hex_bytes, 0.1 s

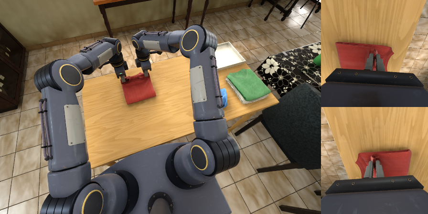R -88 654 583, 0 100 1, 33 0 -94, 8. L -217 654 541, 0 100 0, -33 0 94, 8. Base. Camera 725, 0 88 48, 100 0 0

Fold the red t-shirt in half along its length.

7FF8297D9800800800F1C8017D17DA800800800F1E800800800
